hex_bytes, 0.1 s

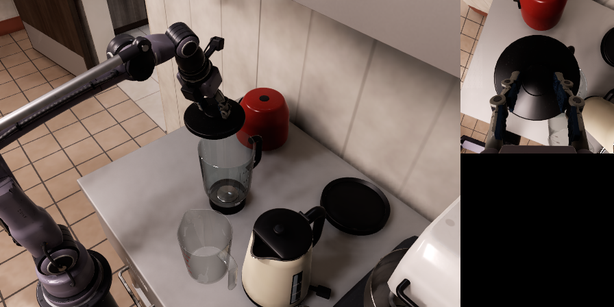R -42 563 707, 19 92 35, 87 0 -49, 49. Camera 1752, 0 71 70, 100 1 0

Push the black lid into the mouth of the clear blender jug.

7978A280A800800800B3B
